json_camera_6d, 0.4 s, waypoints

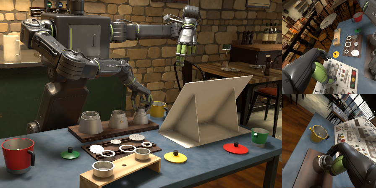R 0 66 1631, -2 97 25, 95 -6 31, 32, tips 16 22 124, 24 69 125, 6 70 125, -10 41 63, -22 39 57. L 169 -136 1473, -6 96 26, 20 -25 95, 63, tips 15 -7 125, 24 -86 125, 7 -86 125, -10 -40 66, -22 -39 60. Base. Camera 567, 6 -96 -26
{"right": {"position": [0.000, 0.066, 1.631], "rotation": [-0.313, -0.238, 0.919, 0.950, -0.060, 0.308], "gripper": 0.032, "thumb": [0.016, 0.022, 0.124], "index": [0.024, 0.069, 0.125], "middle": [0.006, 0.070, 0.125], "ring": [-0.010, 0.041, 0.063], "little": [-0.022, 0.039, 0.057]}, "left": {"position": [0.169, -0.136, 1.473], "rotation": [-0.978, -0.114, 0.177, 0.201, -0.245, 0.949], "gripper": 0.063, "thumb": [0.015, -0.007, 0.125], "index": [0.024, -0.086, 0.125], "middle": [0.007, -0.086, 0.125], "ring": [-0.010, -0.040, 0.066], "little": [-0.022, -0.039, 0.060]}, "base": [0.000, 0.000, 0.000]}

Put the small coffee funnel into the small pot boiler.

{"right": {"position": [-0.002, 0.067, 1.631], "rotation": [-0.313, -0.238, 0.919, 0.949, -0.057, 0.309], "gripper": 0.029, "thumb": [0.016, 0.024, 0.124], "index": [0.024, 0.068, 0.125], "middle": [0.006, 0.069, 0.125], "ring": [-0.010, 0.041, 0.063], "little": [-0.021, 0.039, 0.057]}, "left": {"position": [0.169, -0.136, 1.473], "rotation": [-0.978, -0.115, 0.177, 0.201, -0.245, 0.948], "gripper": 0.063, "thumb": [0.015, -0.007, 0.125], "index": [0.024, -0.086, 0.125], "middle": [0.007, -0.086, 0.125], "ring": [-0.010, -0.040, 0.066], "little": [-0.021, -0.040, 0.059]}, "base": [0.000, 0.000, 0.000]}
